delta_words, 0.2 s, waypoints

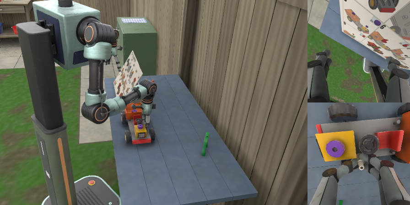R -8 880 1260, -1 100 6, -18 -6 98, 3, tips 0 -10 144, 12 10 146, -12 11 146. L -259 788 1830, 0 100 0, 67 0 -75, 126, tips 0 75 145, 12 -74 147, -12 -74 147. Base. Camera 1778, 2 51 86, 100 -4 0

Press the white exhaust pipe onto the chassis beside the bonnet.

R right 0 tipnear 1 open 5t500496500i500503500m500503500 L right 0 B500500500
